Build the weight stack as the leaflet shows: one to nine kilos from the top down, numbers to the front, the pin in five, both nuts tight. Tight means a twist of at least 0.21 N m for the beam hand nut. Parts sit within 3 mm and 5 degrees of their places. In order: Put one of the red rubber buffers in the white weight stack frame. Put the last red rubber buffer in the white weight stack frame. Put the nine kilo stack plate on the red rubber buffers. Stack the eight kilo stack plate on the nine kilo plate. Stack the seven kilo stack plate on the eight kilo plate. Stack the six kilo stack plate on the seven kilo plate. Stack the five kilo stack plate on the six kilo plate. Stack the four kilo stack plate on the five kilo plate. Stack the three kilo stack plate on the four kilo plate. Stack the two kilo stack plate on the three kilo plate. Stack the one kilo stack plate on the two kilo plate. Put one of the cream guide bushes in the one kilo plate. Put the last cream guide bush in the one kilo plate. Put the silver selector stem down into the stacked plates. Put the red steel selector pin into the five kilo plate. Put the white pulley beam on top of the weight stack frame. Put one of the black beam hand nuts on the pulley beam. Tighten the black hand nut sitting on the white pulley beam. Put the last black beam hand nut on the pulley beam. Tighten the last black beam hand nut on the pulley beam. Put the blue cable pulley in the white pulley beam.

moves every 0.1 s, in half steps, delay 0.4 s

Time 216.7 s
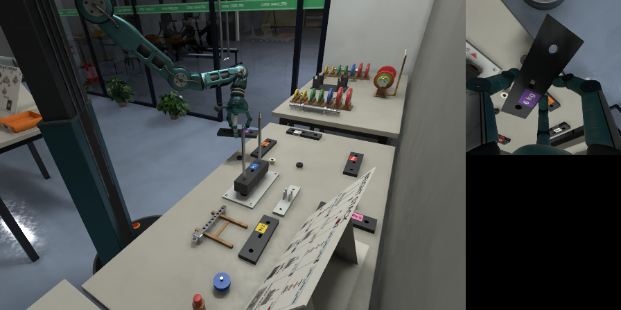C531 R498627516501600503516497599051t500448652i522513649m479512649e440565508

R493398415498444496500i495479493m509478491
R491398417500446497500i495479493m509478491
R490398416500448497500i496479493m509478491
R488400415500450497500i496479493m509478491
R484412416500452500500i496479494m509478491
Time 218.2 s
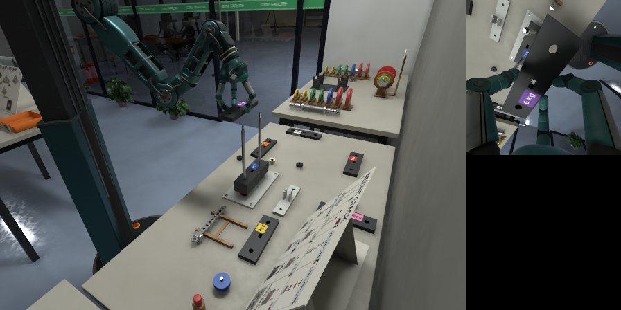C531 R494581463497600503415496552052t500448652i522513649m479512649e436571478

R541492477i496479494m509478491
R539492477i496479494m509478491
R526494483497500498500i496479494m509478491
R514492488i496479494m509478491
R507498495i496479494m509478491
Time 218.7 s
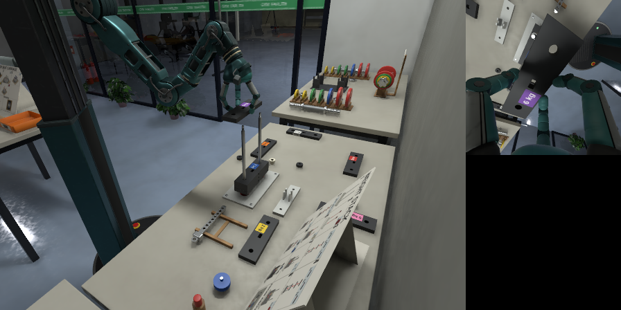C531 R499581460499600503415497553051t500448652i522513649m479512649e437570477

R501510498i496479494m509478491
R499524502i496479494m509478491
R499528502i496479494m509478491
R499522502500500497500i496479494m509478491
R497506500i496479494m509478491
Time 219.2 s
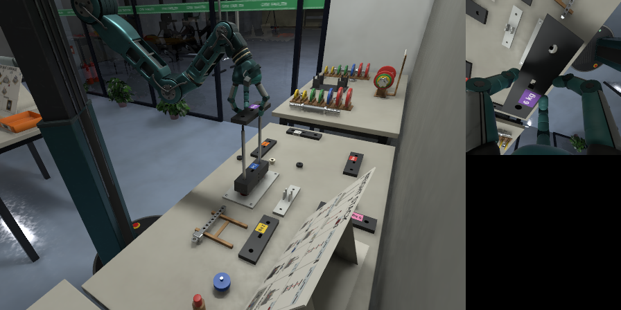C531 R504582456499600502415498553052t500448652i522513649m479512649e441566475

Ri496479494m509478491
Ri496479494m509478491
Ri496479494m509478491
Ri496479494m509478491
Ri496479494m509478491
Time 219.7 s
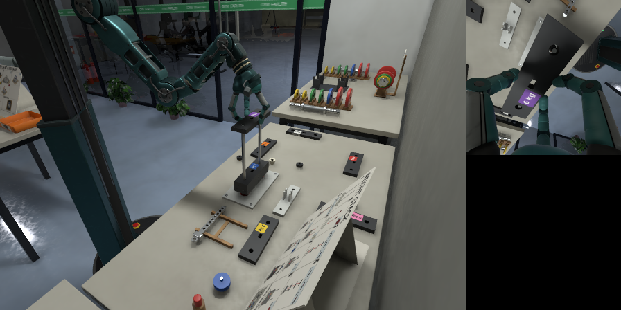C531 R505589457499600502415498553052t500448652i522513649m479512649e437569476

R497490500i496479494m509478491
Ri496479494m509478491
Ri496479494m509478491
Ri496479494m509478491
Ri496479494m509478491
Ri496479494m509478491
R498496503i496479494m509478491
